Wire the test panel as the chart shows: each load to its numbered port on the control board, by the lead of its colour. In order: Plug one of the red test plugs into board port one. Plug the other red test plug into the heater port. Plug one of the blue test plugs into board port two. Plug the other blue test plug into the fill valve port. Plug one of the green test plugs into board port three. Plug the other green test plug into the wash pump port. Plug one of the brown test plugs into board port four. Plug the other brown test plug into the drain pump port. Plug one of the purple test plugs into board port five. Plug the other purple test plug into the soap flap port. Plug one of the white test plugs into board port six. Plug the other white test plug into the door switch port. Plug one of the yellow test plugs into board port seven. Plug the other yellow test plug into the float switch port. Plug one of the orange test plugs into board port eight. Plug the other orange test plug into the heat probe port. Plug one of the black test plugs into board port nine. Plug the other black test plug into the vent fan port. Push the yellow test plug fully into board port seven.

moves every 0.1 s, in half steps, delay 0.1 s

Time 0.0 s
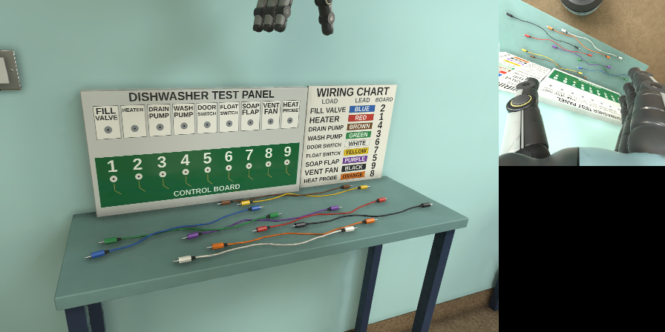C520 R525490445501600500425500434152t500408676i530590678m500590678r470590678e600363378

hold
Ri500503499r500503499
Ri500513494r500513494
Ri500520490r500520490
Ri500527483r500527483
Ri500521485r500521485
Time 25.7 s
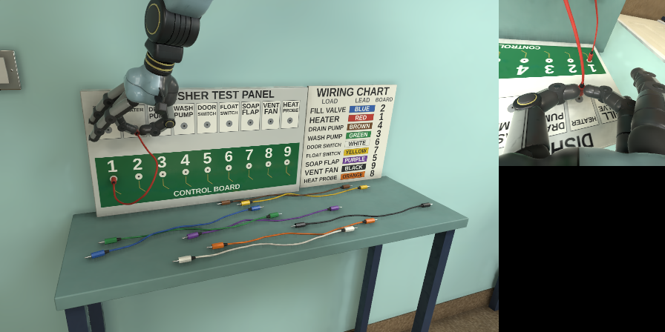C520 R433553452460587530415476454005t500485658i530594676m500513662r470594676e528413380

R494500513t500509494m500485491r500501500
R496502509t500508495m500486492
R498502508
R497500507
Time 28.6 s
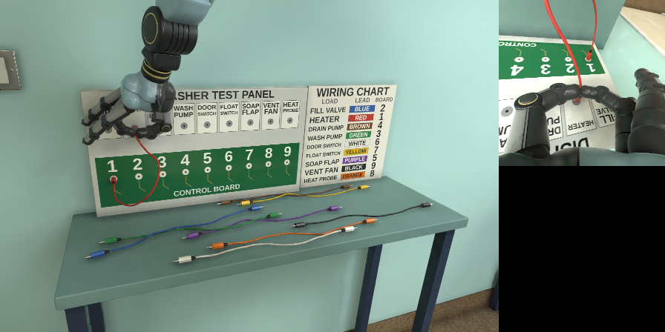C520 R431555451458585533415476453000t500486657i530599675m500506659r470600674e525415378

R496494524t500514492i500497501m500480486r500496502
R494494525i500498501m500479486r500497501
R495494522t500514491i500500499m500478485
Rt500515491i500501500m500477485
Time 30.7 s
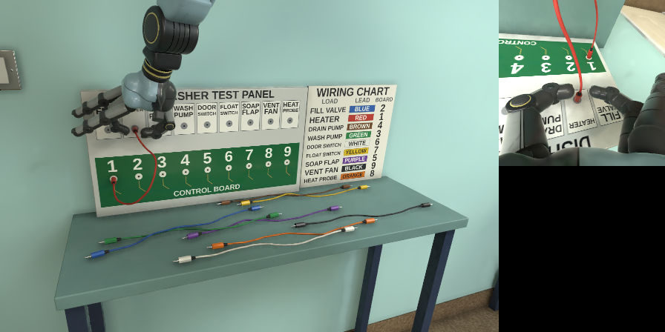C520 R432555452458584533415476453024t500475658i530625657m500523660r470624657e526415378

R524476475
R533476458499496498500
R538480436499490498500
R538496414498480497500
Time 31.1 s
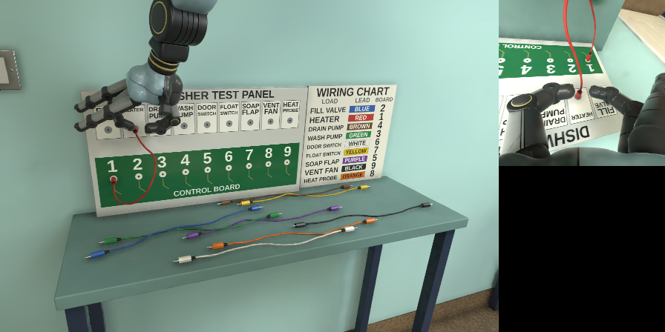C520 R438550443457585532417476450023t500476658i530625657m500522660r470625657e532405376

R532512393497470492500
R520536378496458490500
R508558370496448490500
R498576369497438488500
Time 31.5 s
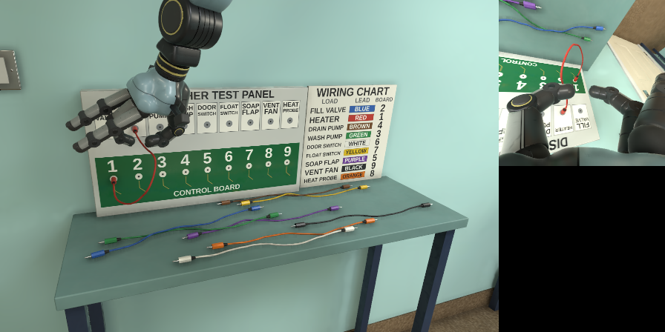C520 R443556418455587518433480429023t500476658i530625657m500522660r470625657e537401380

R490584372496430486500
R479588381498424485500
R472592399499420484500e467588564
R462592432500422486500e463604561
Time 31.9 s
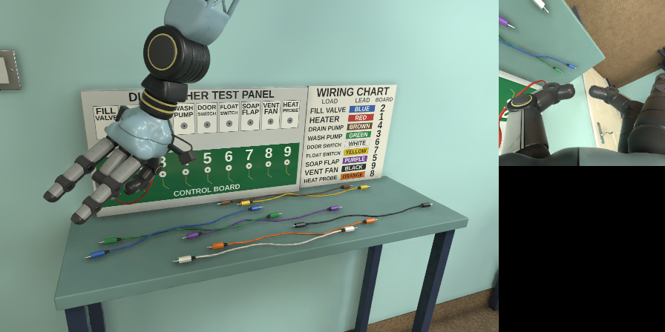C520 R440574392462592495477485404023t500476658i530625657m500522660r470625657e532414391

R452588469501428487500
R445578514504438491500
R442564551503450493500
R446550567502464496500
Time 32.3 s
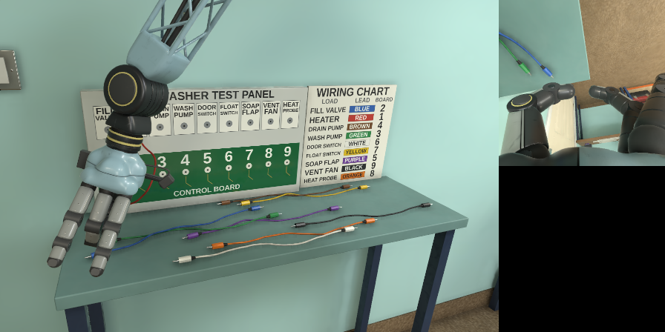C520 R429590392475595482521488403023t500476658i530625657m500522660r470625657e525439403

R454538574501474497500
R466528562502484499500
R477520550
R485512528501498502500
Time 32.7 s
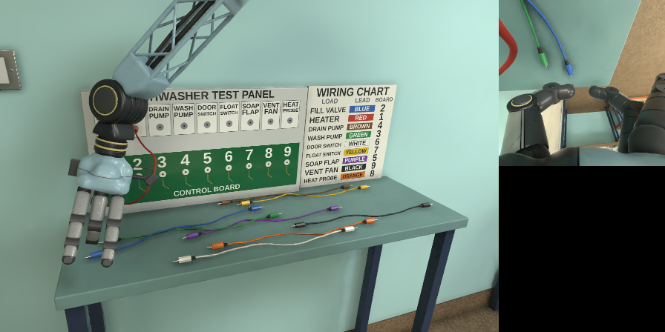C520 R421597405479596480534488407023t500476658i530625657m500522660r470625657e523455409

R492506517
R496504509
hold
hold
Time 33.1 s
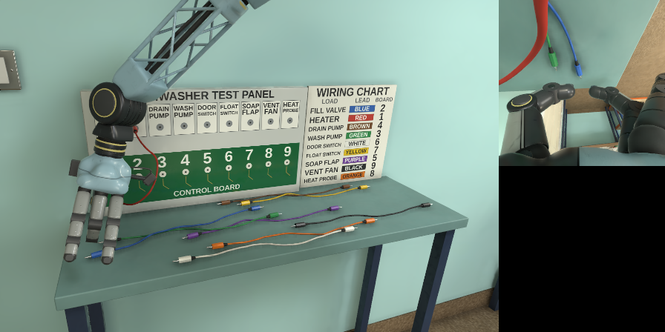C520 R420598408479596480535488407023t500476658i530625657m500522660r470625657e523458410

hold
R504506502499496506500
R507516503497490511500
R511530507496484519500
R513536506491478527500
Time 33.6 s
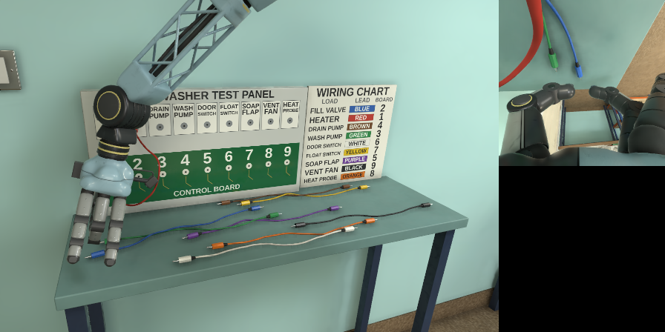C520 R421600408475594478540489409023t500476658i530625657m500522660r470625657e527460416

R514540508491478527500
R513536509491482523500
R507532503492488514500
R503526501t500501500m500498500e513536518
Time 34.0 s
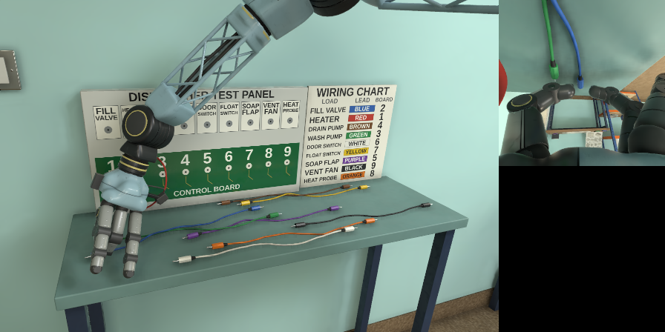C520 R423608409463587468554492416023t500476658i530625657m500522660r470625657e536473429

R502518499t500504500m500495500e502518503
R502518499m500495500e499512498
R504516500t500504500m500495500e501514502
Rt500504501m500495500e501512502
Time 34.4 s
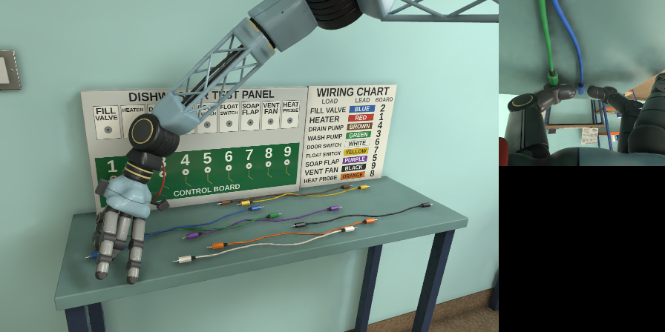C520 R422610409462586468555493417017t500478657i530625657m500518660r470625657e536474429

Rm500495500
Rt500504500m500495500
Rt500505500m500495500
Rt500505500m500495500
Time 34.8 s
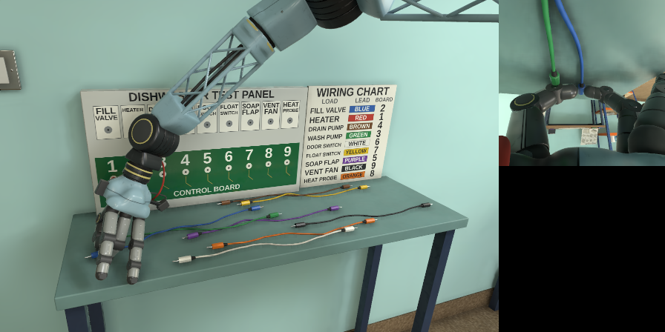C520 R422610409462587468555494417007t500482658i530625657m500512660r470625657e536474429

Rt500502499i500499501m500496498r500499501
Rt500502498i500496503m500493496r500496504
Ri500495504m500492495r500493506
Rt500503498i500494505r500495504
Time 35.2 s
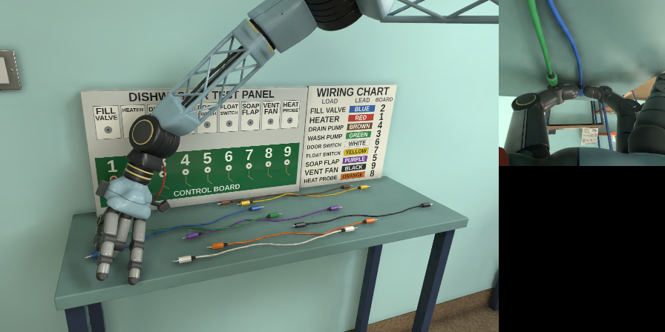C520 R423610409462586467555492417006t500482657i530624657m500511660r470623659e536475429

Rt500504498i500493506m500492496r500497502
Rt500505498i500493506m500491495r500496503
Ri500492506r500495504
R501506502t500506497m500490494r500494504
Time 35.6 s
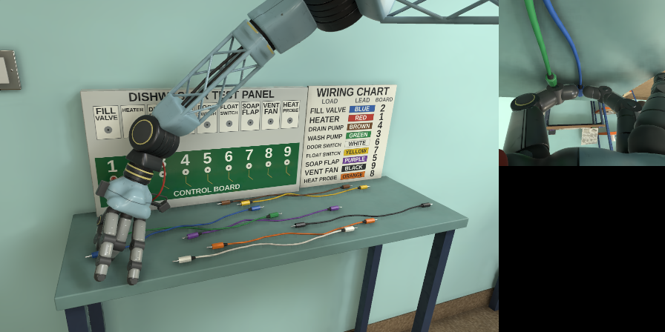C520 R423610409463586466555491417006t500482657i530622659m500511660r470616664e536475429

R501500502
R500490500t500507497i500493506m500488494r500497502
R500476500t500508497m500487493r500498501
R500458500t500509496i500493505m500486492r500498502
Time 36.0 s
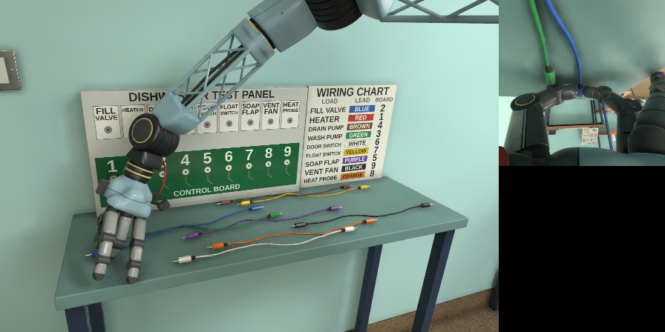C520 R423608409463586466555491417005t500482658i530616664m500511660r470611667e537473430

R500444500501500502500i500492505m500485491r500496503
R502452499i500492505m500487492r500492505
Ri500492505r500493504
Ri500492505r500494503
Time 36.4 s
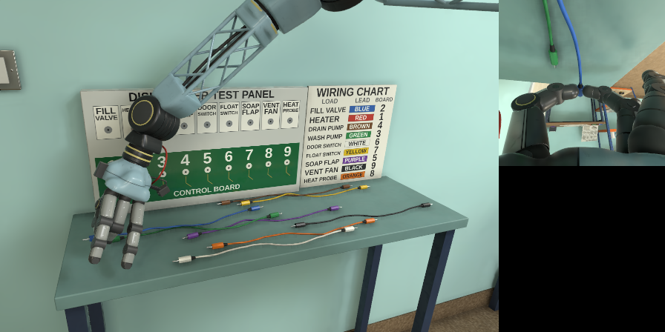C520 R423599409462586467555492417005t500483658i530607670m500511660r470604672e538465430

Ri500492505r500494503
Ri500492504r500494503
R502498499i500494503r500494503
R506498494500502500500
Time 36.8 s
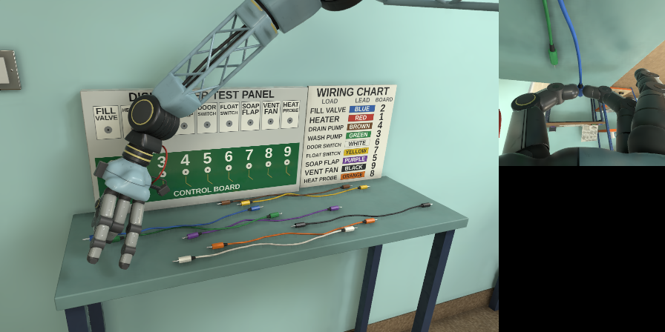C520 R423600408462586467555492417005t500483658i530598675m500511660r470597675e538465430

R514496484500504500500i500497501
R527494469499508498500
R541492453499512498500
R556490434499516498500t500509495m500485491r500499500
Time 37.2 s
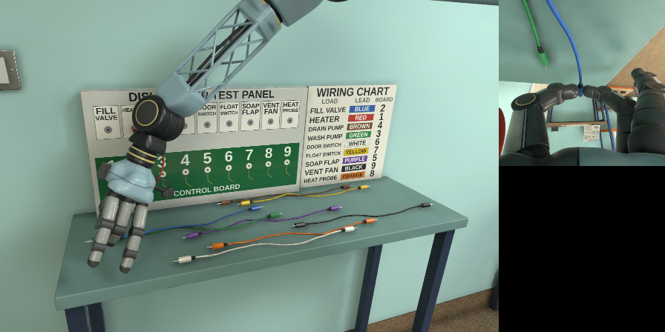C520 R428599402461586468550491414005t500483658i530595676m500511660r470595676e539458430

R570488427498520497500t500511494m500482489
R580482435497526495500t500513493m500480487
R587478457497534495500t500515492m500477485
R591472487494542494500t500516490m500475482
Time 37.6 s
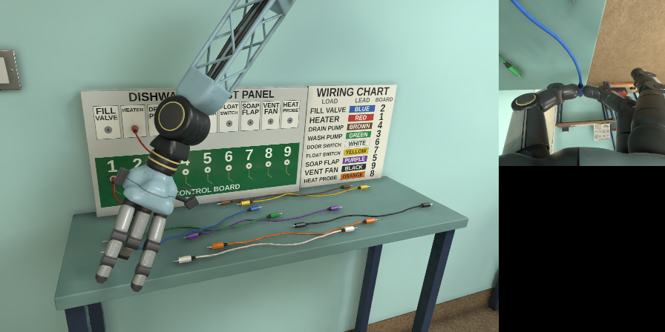C520 R444595390457587475532489406005t500483658i530595676m500511661r470594676e540441424

R595468516494548494500m500474482
R595464546493554493500t500517489m500473481r500501500
R597464564491558494500m500472480e552430507
R596462574492560495500e561438518
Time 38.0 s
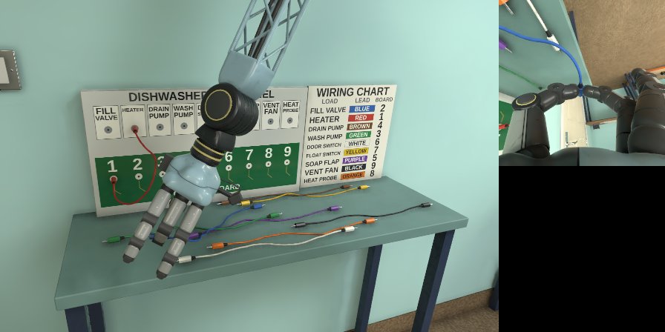C520 R464588398453588488493483402005t500483658i530595676m500511661r470596676e548424423

R597462579491560496500e563442517
R591464577491560496500e562446513
R581468579492558498500
R563476585494554499500
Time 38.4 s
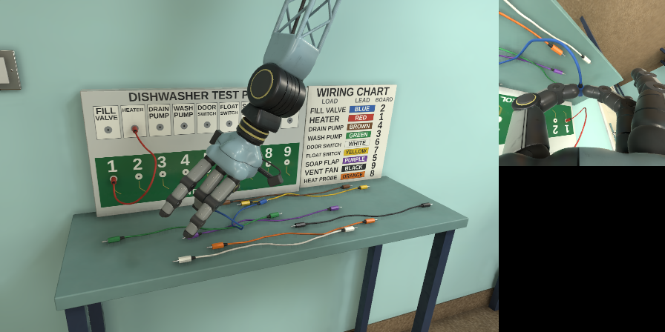C520 R483580415453588504451477416005t500483659i530595676m500511661r470596676e562414427

R541486595496548500500
R510498602497544499500
R487508610499538498500
R467514608499534498500e465518489
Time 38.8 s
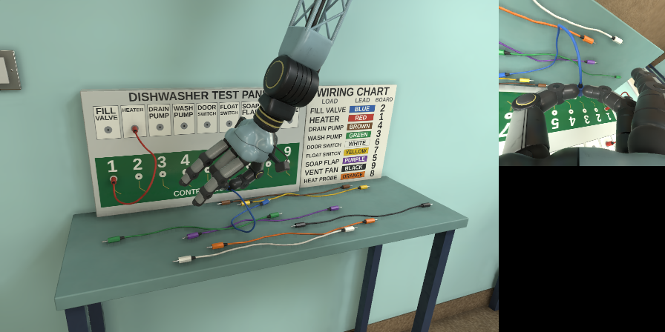C520 R487579437456588516427475437005t500483659i530595676m500511661r470596676e565412428

R451516599502530499500
R436516578502524499500
R419512548503516501500
R408508520503510501500e416528442
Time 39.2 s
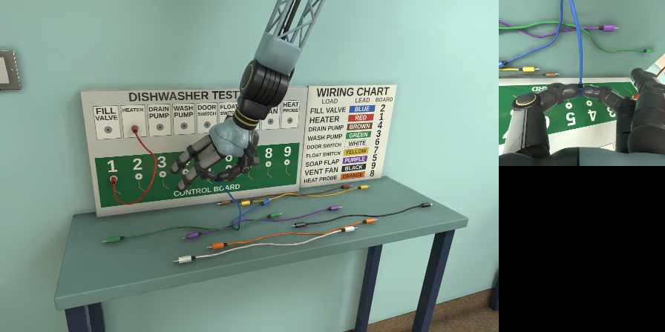C520 R474583454460589523416475451005t500483659i530595676m500511661r470595676e552418422

R403508500502506499500e410528429
R401506485e409528416
R400506476e412530409
R404504475
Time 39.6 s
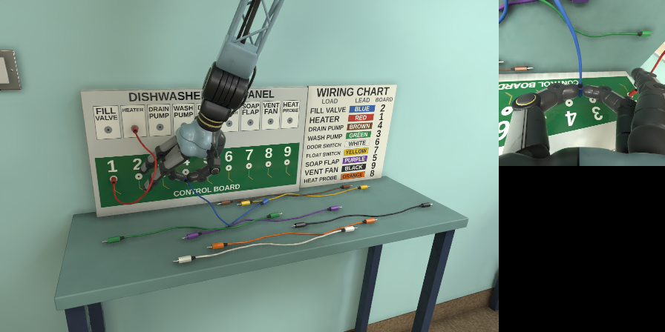C520 R455585452462589525415476453005t500483659i530595676m500511661r470595676e534424406

R406504479e422540407
R414506481e439542425
R427506489t500518488r500499500e448542436
R447506491501500502500t500517489i500499501m500474482e462534451
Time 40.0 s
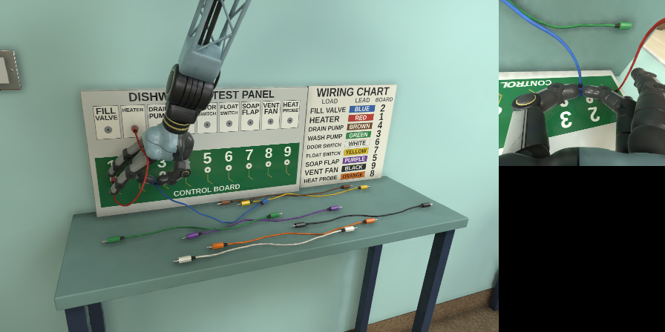C520 R437586449462589525415476453005t500483659i530595676m500511661r470595676e520432389

R475506497t500518488m500472480e481522477
R490502504e493510493
Rt500518489m500473481e498504501
Rt500515491i500499500m500478485r500499501
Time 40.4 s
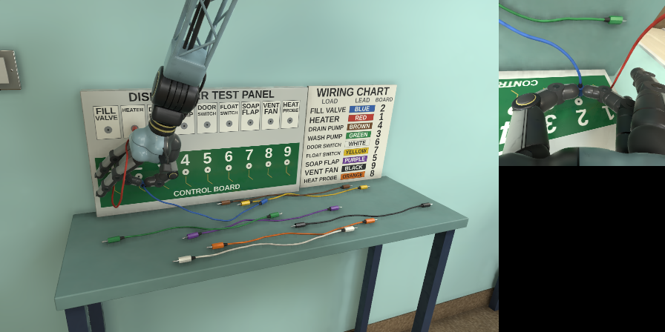C520 R434586449461589525415476453005t500483659i530594677m500511661r470594676e518435385

R500500500
Rt500511494i500498501m500483490r500497501
R499498503t500510494i500499500m500485491r500498500
R498496508499500498500i500501500r500500499
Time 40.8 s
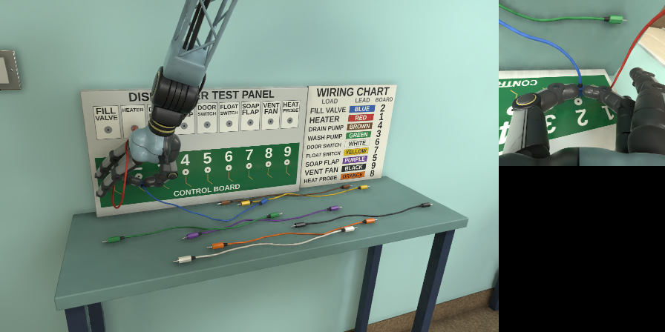C520 R434586449461588525415476453005t500483659i530592677m500511661r470592677e518435386

R497494514r500502499
R496496517499502498500t500511493i500502499m500482489
R496498517t500513492m500480487r500502500
R495500515t500515491m500477485
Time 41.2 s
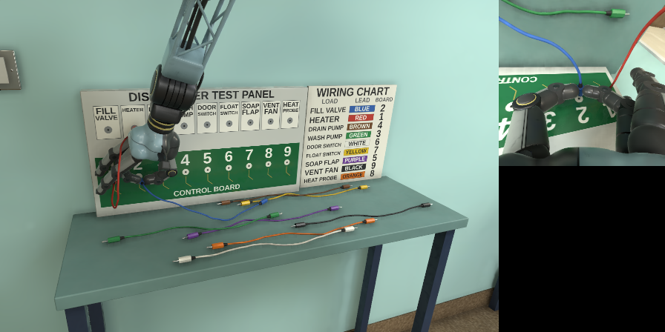C520 R433586452462589526415477454005t500483659i530594677m500511661r470594676e516437384

R496502517497500499500t500516490m500475483
R497502514t500518489m500473481
R497500511t500519488m500472480
R496498512
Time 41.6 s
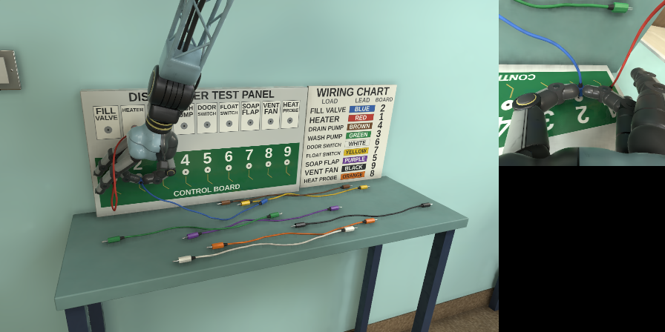C520 R432586453462589526415477453005t500483659i530594676m500511661r470595676e516438383

R494496513
R492496514
R492496517
R494496520
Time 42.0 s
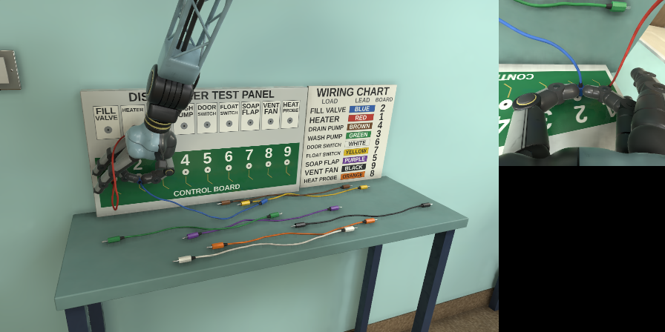C520 R431586453462589526415477453005t500483659i530594676m500511661r470595676e515439383

hold
hold
hold
hold
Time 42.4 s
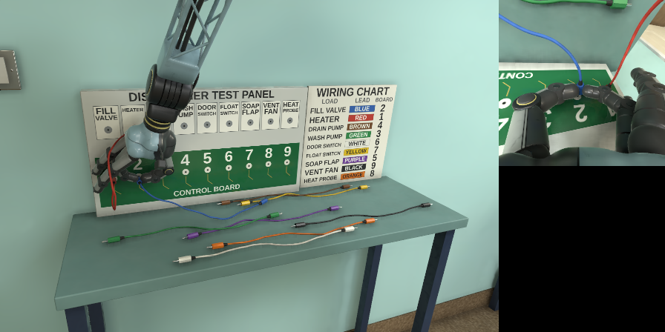C520 R431586454462589526415477453004t500483659i530594676m500511661r470595676e515439383

R499498510
R502498503
R508500495496498500500
R514502489496494500500
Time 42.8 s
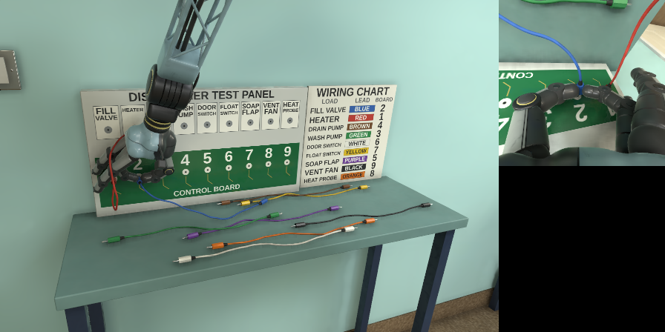C520 R431586453462589526415477453004t500483660i530594676m500511661r470595676e516438384

R516502488494490499500
R514502491494492499500
R506500491497494499500
Rt500518488m500473481r500499500
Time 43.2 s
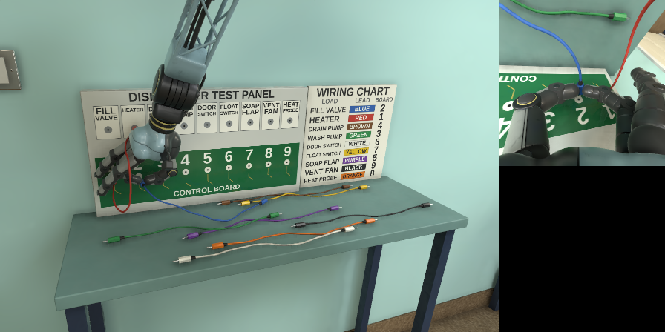C520 R434586451461589523417477449004t500483660i530594676m500511661r470595676e519435388

Rt500515491i500497501m500478486r500497501
R501500502498500501500t500511493i500495502m500483490r500495502
Ri500498501m500484491r500498501
Ri500501500r500501500
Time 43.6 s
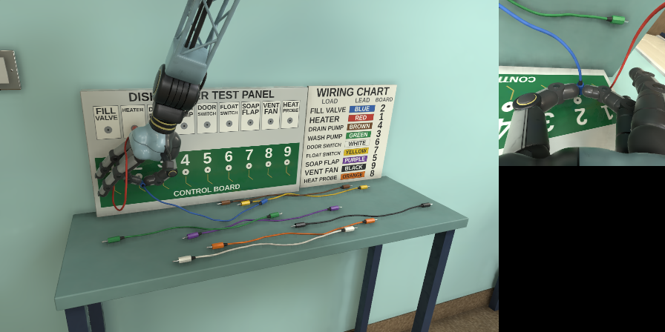C520 R434586451460589522418476448004t500483660i530591678m500511661r470591678e519435390

Ri500503499
hold
R503498501r500501499
R507494500499502503500
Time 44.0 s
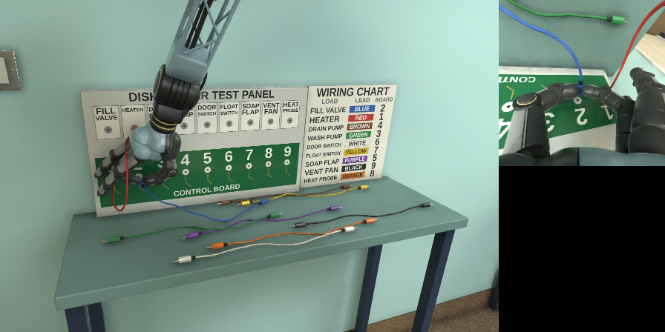C520 R434586450460589522418476448004t500483660i530593677m500511662r470593677e520435390

R513490501496504505500
R527488505494504509500
R535484506493506511500
R544486510495506510500i500501499m500483489r500501500
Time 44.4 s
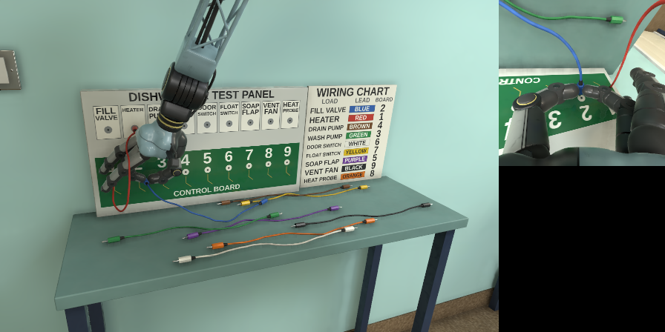C520 R438584451456587521418470452004t500483660i530593677m500511662r470594676e528430402

R546488509494504509500t500513492m500480488
R546490509495502508500
R552492515495502508500t500512493m500482489r500499500
R567494519495502508500t500513492i500500501m500481488e587494585
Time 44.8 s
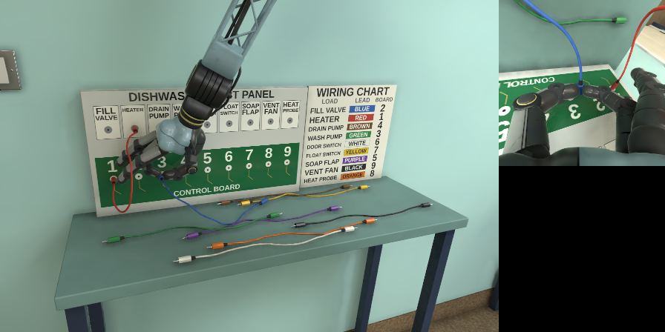C520 R448581453452585520418464455004t500483660i530594676m500511662r470594677e544426420

R580496525494502506500t500512493i500499501m500482489
R590498526496500505500t500514491i500499500m500479486e597494576
R603498532496500505500t500512492i500499500m500482488e605494573
R600502527498494504500t500514491m500479486e604498567
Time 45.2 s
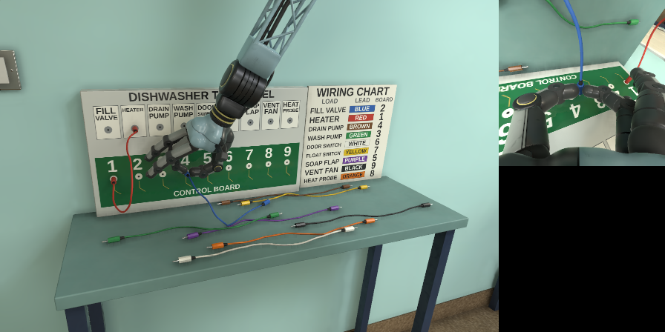C520 R466580459449584518419460457004t500483660i530593677m500511662r470594676e564424435

R584506513498484501500t500516490i500501500m500477484e591506558
R553516490502472499500t500517489m500474482r500501500e565514544
R519520467505458497500t500519488m500472480e534520528
R486526440508444495500t500519487m500471479e501528513
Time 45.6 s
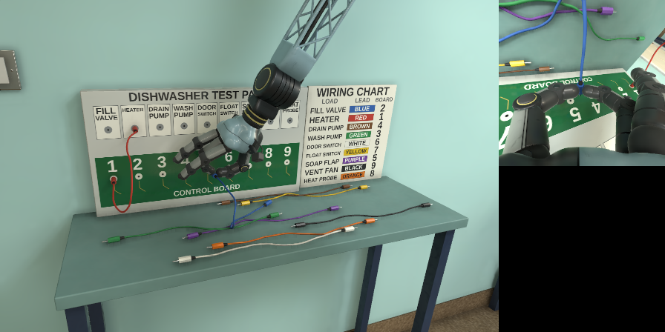C520 R478582457446584509429461441004t500483660i530594676m500511662r470595676e577427445

R460530421512434493500e471534502
R441534407515426493500
R436534403517422497500
R436534403516422499500
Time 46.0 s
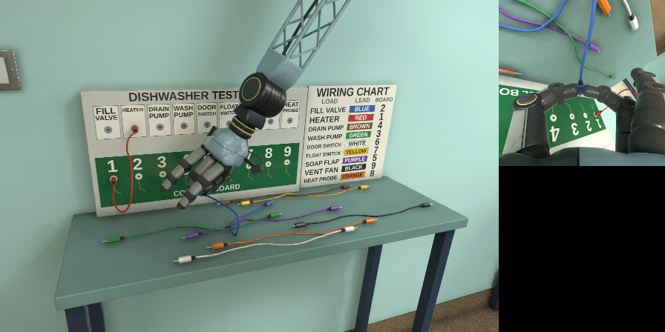C520 R468589438449586491468471410004t500483660i530594676m500511662r470595676e569435444

R438534405517424501500
R434534410517424504500
R433532419514426508500e461576501
R436530443511432507500e470582505
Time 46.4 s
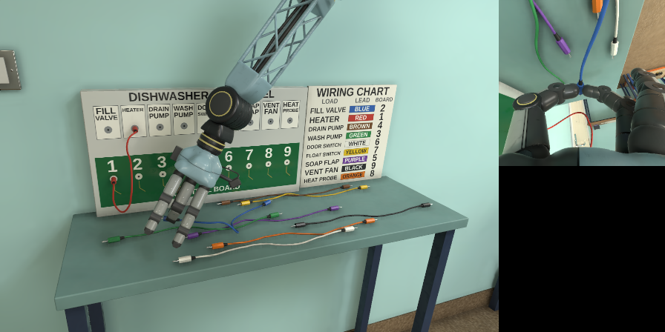C520 R454597419457587474523483404004t500483660i530594676m500511662r470595676e559448443

R436530467507440507500e475590506
R443532491502454503500e481598507
R453534511498468497500
R470534519495480492500
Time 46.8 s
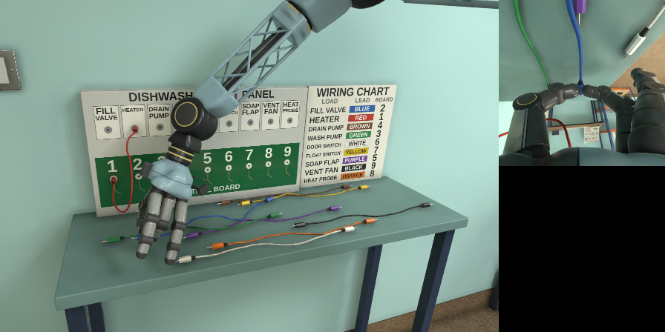C520 R443603416467587463555486418004t500483660i530594676m500510662r470595676e554468444

R482532516493490488500
R492528510494496490500
R495518503496498490500t500517489i500499500m500475483r500498501
R499510498498500494500t500513491i500496502m500480487r500495502
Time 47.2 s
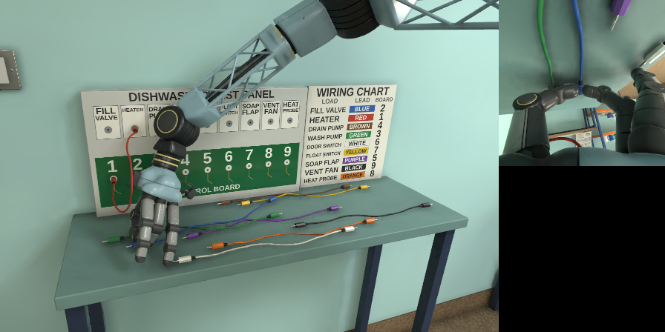C520 R440609418477587457559478422004t500483660i530594677m500511662r470594677e549479441

Rt500512493i500497501m500482490r500496501
Rt500514492i500499500m500480488r500499500
Rt500515490i500501499m500478485r500503499
R500504500t500517489i500502499m500475483
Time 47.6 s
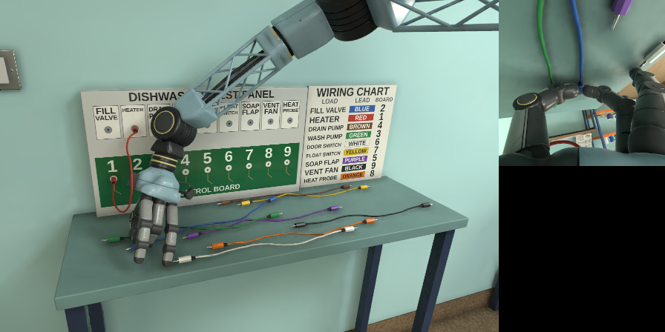C520 R440609418477588457558477422004t500483660i530592677m500511662r470592677e548479440

Ri500503499m500475482r500503499
Rt500509493i500510495m500485488r500510495
Rt500497497i500520489m500502496r500523487
Rt500490499i500523486m500513498r500522486
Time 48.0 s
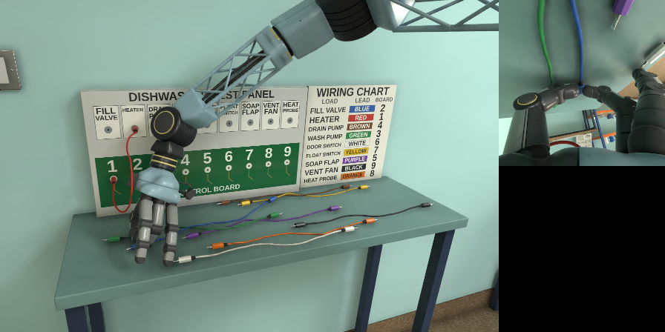C520 R440609418477588457558477422004t500483658i530603672m500511660r470604672e548479440

Rt500488501i500520487m500516500r500519486
Rt500488501i500513490r500512490
Rt500490501m500505501
hold
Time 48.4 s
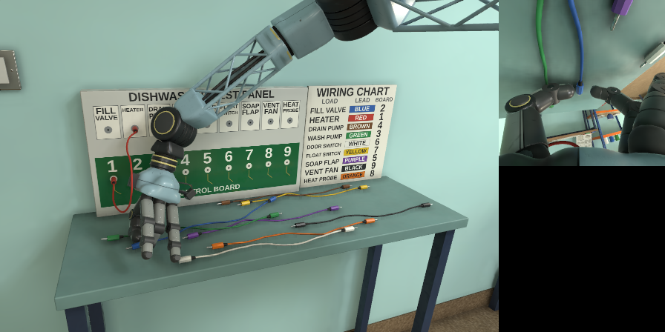C520 R440609418477588457558477422029t500474657i530622660m500526660r470624657e548479440

Rt500494501i500504496
Rt500495502i500503497
hold
hold
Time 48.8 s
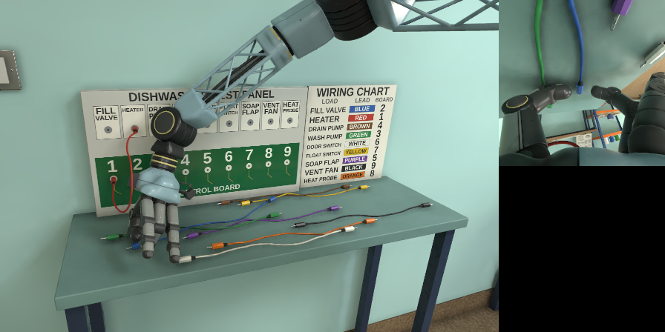C520 R440609418477588458558478422032t500471657i530620661m500525660r470625657e548479440

R500500500t500498503i500503497
R500490500
R500478500501498497500i500503497
R495462496504496491500t500501501i500503497
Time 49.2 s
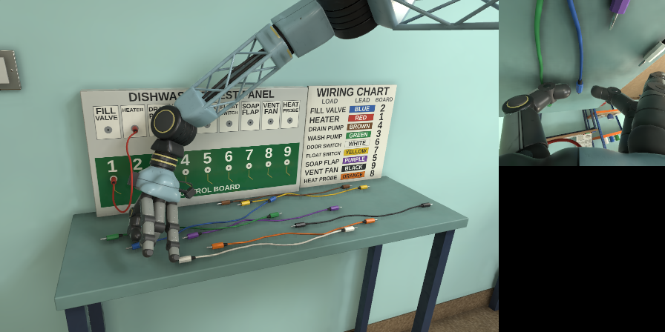C520 R440607418478588458559477422034t500469659i530618663m500525660r470625657e548477440

R490452492512496485500t500504499i500503497
R484452489524496490500i500503497
R485462488533496496500
R493478493523498499500i500505496
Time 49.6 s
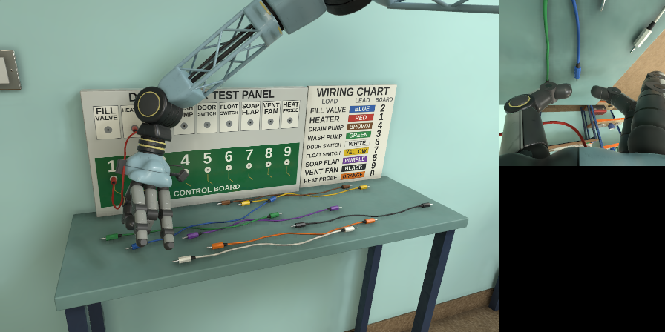C520 R438599416485593468559483421030t500472659i530616664m500525660r470625657e543467435

hold
Ri500506495
R500500500i500505496
Ri500505496
